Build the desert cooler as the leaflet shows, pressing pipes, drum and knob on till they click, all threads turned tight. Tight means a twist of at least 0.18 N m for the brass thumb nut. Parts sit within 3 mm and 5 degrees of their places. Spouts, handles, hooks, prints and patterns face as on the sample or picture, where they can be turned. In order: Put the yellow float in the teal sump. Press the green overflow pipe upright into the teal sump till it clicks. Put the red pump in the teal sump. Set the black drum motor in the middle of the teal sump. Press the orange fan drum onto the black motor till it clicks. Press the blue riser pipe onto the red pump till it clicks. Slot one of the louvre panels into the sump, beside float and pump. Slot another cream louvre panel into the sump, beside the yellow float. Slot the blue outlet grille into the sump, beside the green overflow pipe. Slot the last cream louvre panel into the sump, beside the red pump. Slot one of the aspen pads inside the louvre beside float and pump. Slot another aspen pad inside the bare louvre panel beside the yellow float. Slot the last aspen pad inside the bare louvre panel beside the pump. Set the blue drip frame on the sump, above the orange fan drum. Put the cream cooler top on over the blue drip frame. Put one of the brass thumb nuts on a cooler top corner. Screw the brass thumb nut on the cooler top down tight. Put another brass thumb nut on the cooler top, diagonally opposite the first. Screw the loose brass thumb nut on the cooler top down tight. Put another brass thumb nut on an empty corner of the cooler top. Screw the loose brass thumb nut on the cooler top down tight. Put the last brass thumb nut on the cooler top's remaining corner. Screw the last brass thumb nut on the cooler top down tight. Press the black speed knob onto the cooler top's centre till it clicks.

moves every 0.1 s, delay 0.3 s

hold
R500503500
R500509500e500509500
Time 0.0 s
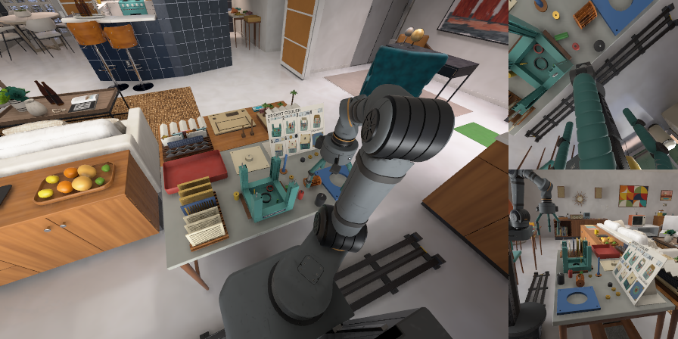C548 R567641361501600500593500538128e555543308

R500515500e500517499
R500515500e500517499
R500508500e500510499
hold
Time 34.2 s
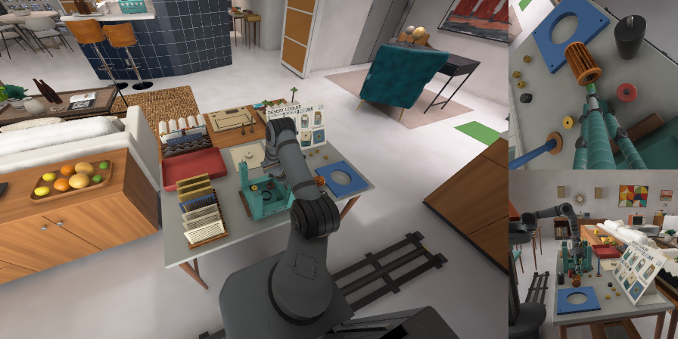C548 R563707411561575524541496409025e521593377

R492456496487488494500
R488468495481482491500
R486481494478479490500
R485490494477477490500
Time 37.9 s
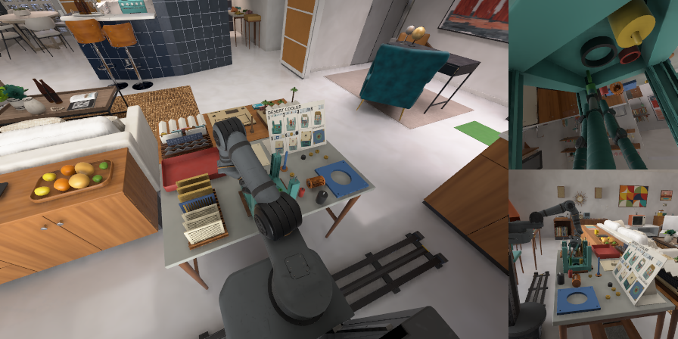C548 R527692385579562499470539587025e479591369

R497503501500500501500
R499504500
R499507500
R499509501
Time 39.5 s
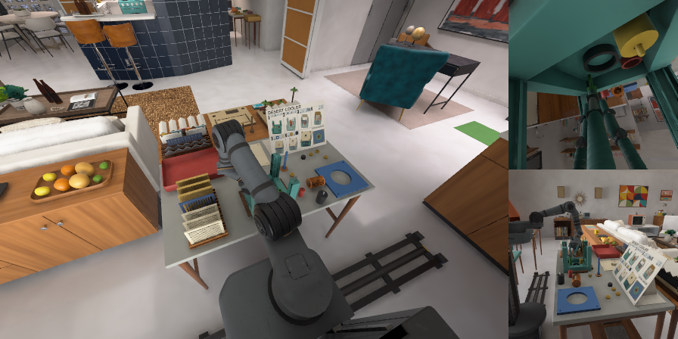C548 R526694386578563499470539587025e479592369

hold
hold
hold
hold
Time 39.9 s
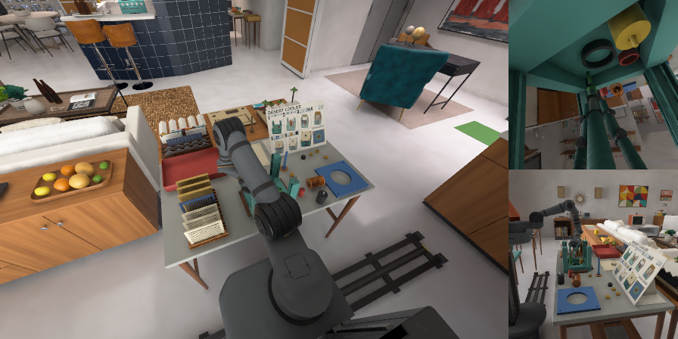C548 R526692386578563499469539587025e479590369

R499502500
R498503501
R498503501
R498504500500500501500
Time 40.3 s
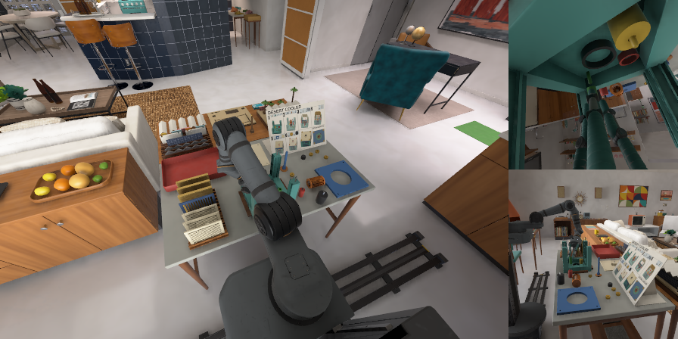C548 R526692386578563499469539587025e479590369

R499505499
R500506500
R500506500
R500507501
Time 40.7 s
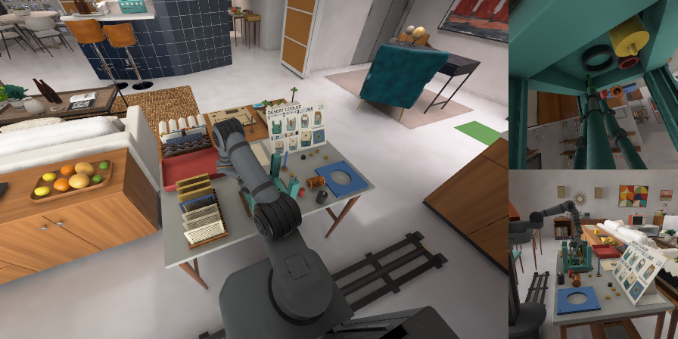C548 R525694386577564499469539587025e478592369

R501508501
hold
hold
hold
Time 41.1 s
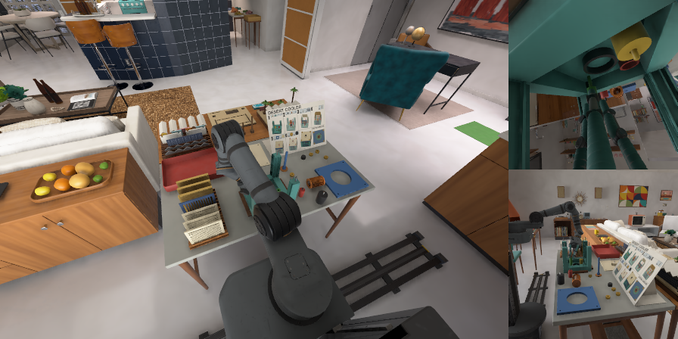C548 R525695386578562500470539587025e477593370

R503502500
R503498500
R503494500
R501492500
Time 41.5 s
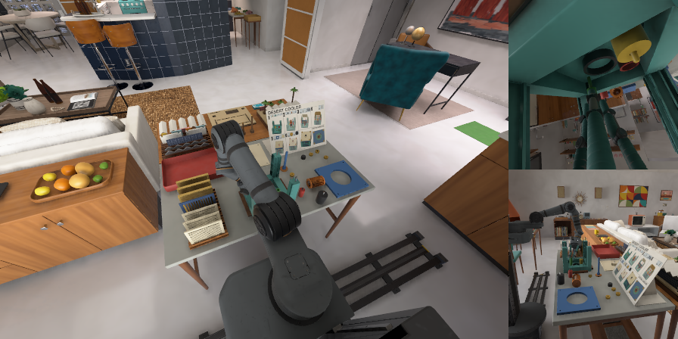C548 R525695386578563500469539587025e478593369

R499495499
R499498500
hold
hold
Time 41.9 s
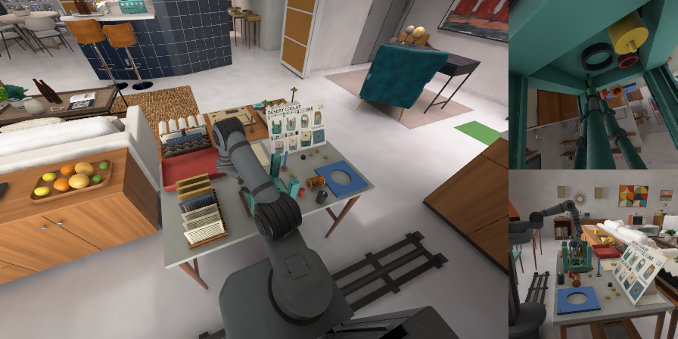C548 R525693386577564499469539587025e479590369

hold
R501502500500500501500
R502504500499500503500
R502504500499500504500
R502504500500501503500
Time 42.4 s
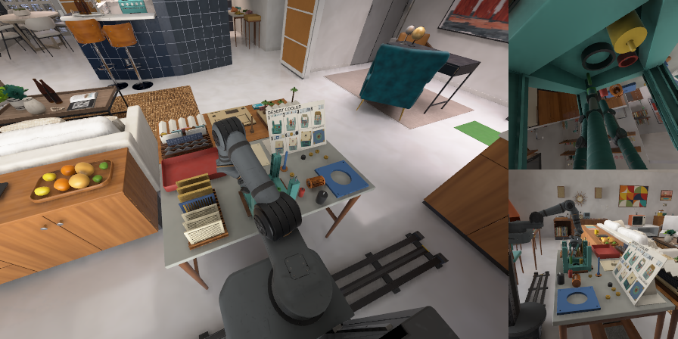C548 R525692386577564499469539587025e479590369

R501505500500501502500
R500506500
R500506500
R500506500
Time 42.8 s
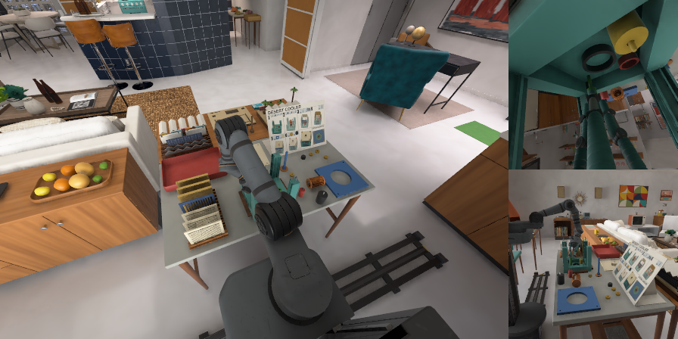C548 R526694386574567498468538587025e481589370

R500503501500499500500
hold
R500500500
hold
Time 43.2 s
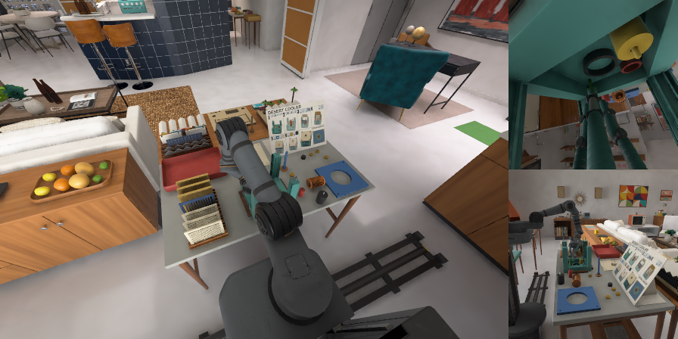C548 R526697386574568498468538587025e481591370

R500501500
R500504500
R500507500
R500510500
R500511500
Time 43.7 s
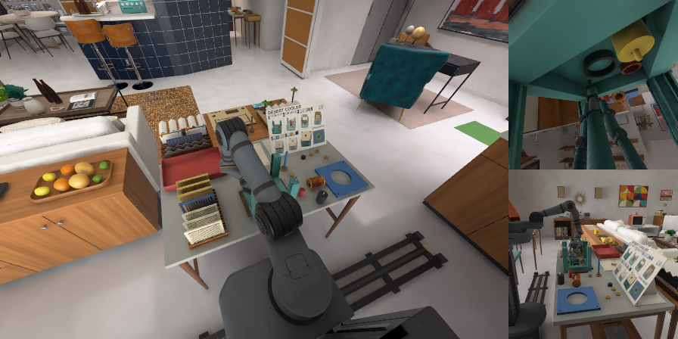C548 R526697386574568498467538587025e481592370

R500510500
R500508501
hold
hold
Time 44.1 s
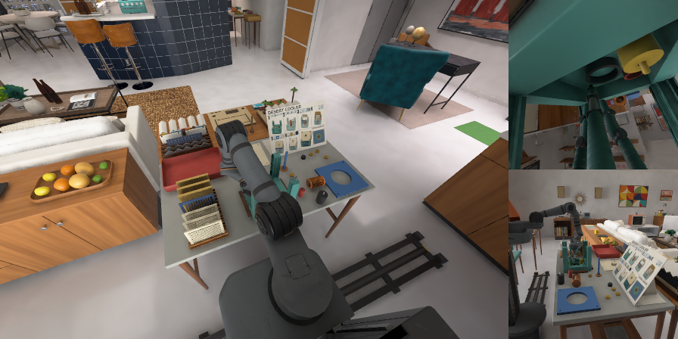C548 R526701386574567498468538587025e480596371

R501504500500500501490
R501506500
R502508500
R503510500
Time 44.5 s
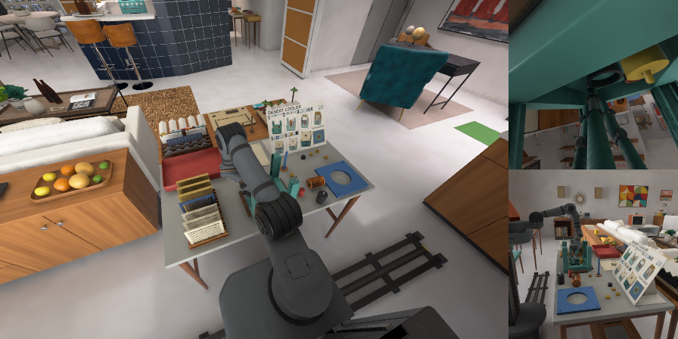C548 R526702386574567498468538587025e480597372

R503510500
R504511500
hold
hold
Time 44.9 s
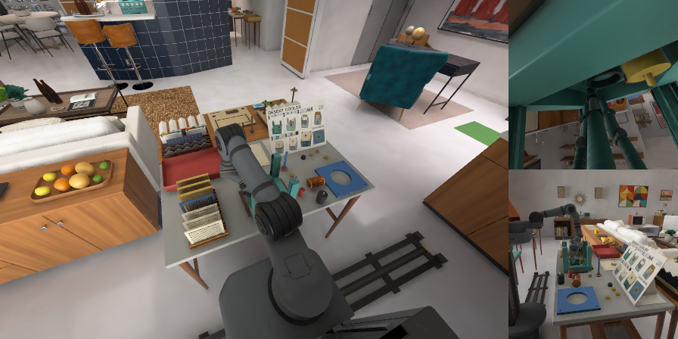C548 R526703386575566499468538587024e479598372

hold
R502507500
R501504500
R500502500
R500501500
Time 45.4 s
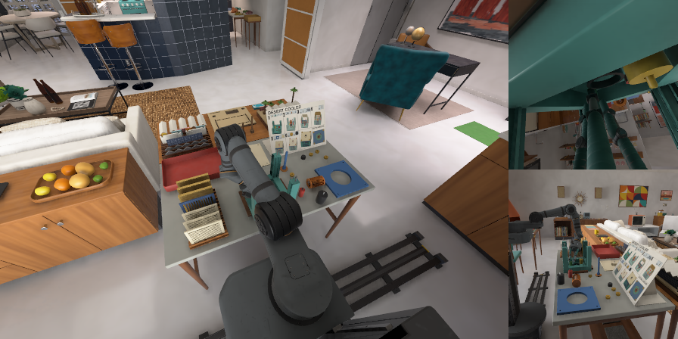C548 R526703386575566499468538587024e479598372

hold
R500501500
hold
hold
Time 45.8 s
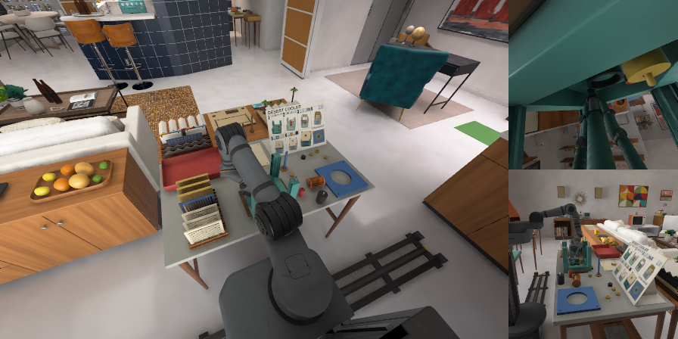C548 R526703386574567499468538587024e480597372

R500500500
R500499500
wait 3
R500499500500500500511
hold
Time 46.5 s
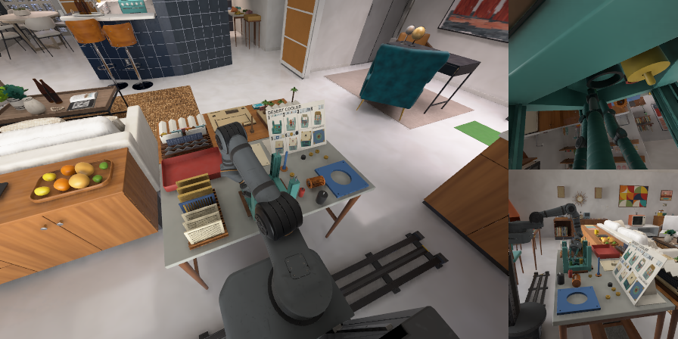C548 R526703386574568498467538587024e480596371

hold
hold
R500497500
R500489500
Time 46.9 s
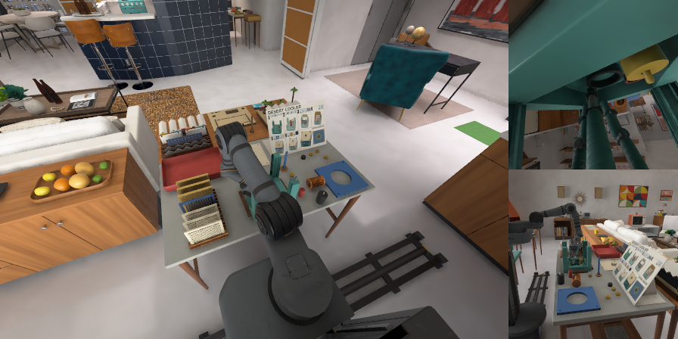C548 R526703386574568499467537587035e480596371

R500477500
R500464500
R500454499
R500448499
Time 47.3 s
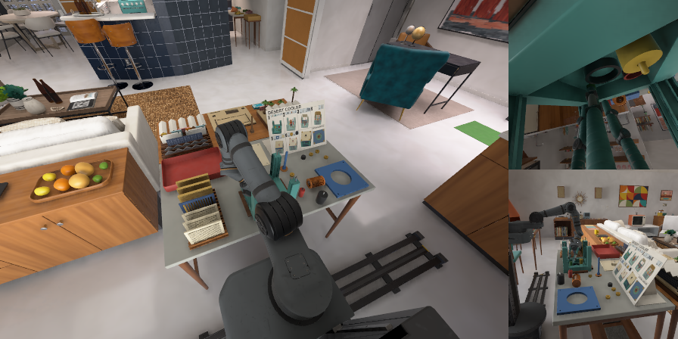C548 R526697386574568499467537587035e481591370

R501446501499500500500
R503446503499500501500
R512455511499499506500
R524471524498498514500
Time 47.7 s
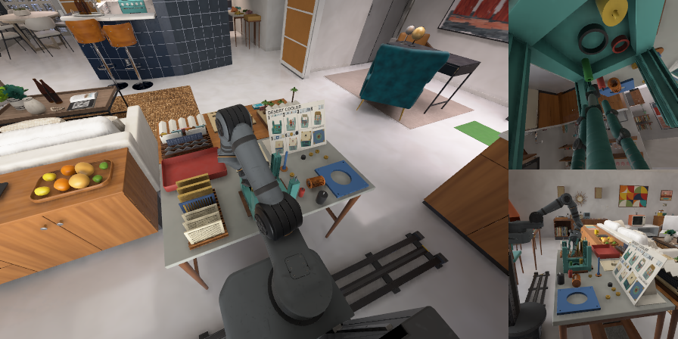C548 R526675386573569499466537587035e486573362

R535490529497496521500
R543507526498494526500
R545519515499493528500
R545525504500493527500
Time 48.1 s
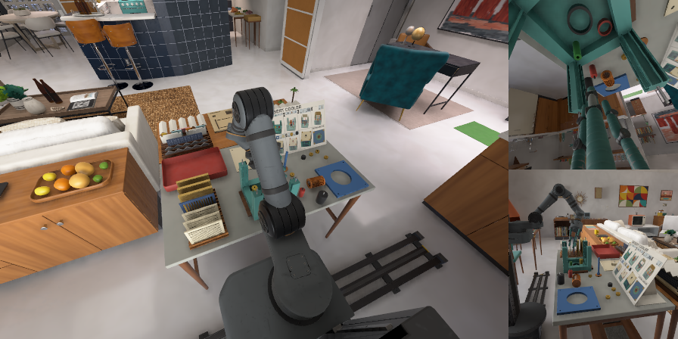C548 R535662394558582499456532584035e505559356

R544529497501493526500
R541532492502493525500
R533532492502495519500
R520533495502497511500
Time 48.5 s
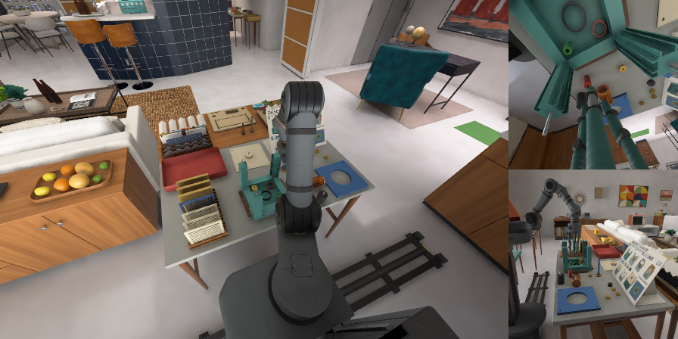C548 R554672397521598502439512578035e535557356

R507529498501499505500
R501520499
R500511499501500500500
R500504499
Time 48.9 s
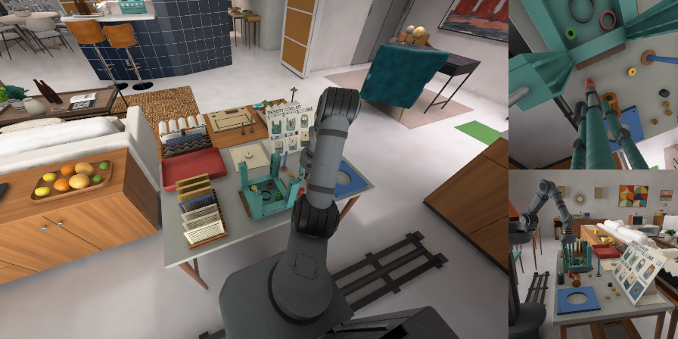C548 R564686395502600504434498575035e553563359

hold
hold
R500505500500500500492
R500511500
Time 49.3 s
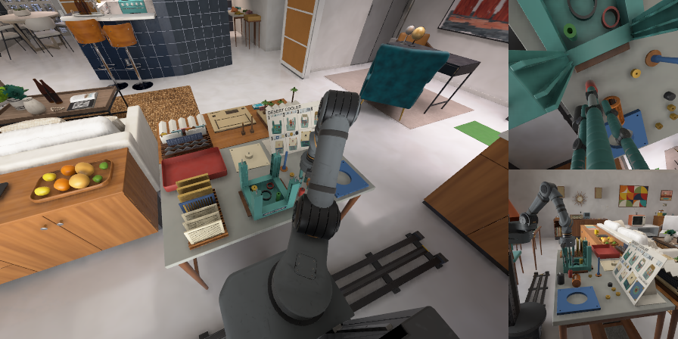C548 R564689395502600505434497575035e554565361

R500516500
R499520500
R499516500
R500510501
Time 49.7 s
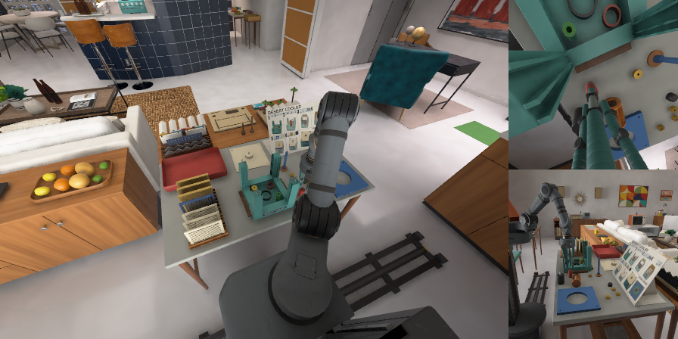C548 R564693394502600505434498575027e554567363

hold
R500501500
hold
hold
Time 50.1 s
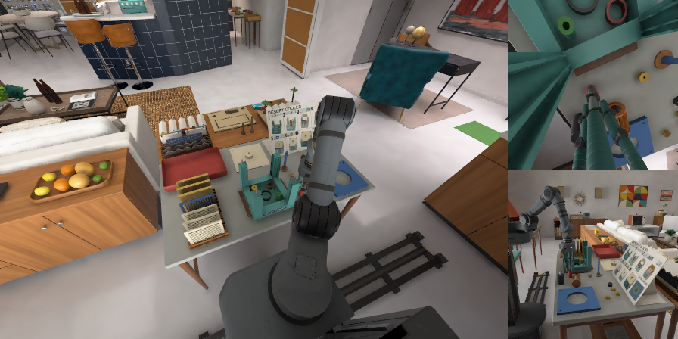C548 R564698395502600505434497575027e555571366

R500501500500500500479
hold
hold
hold
hold
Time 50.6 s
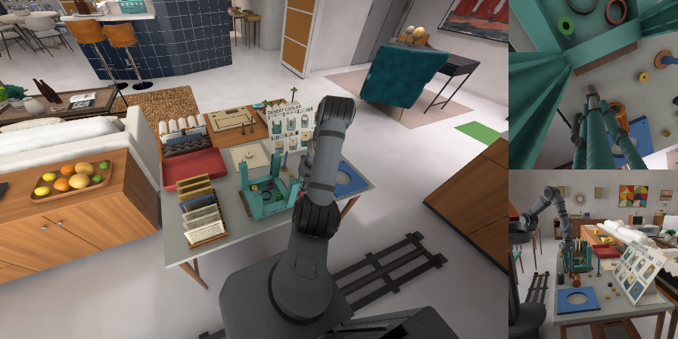C548 R564698395501600505434497575024e555571366

hold
hold
R500500500500500500497
R500497500
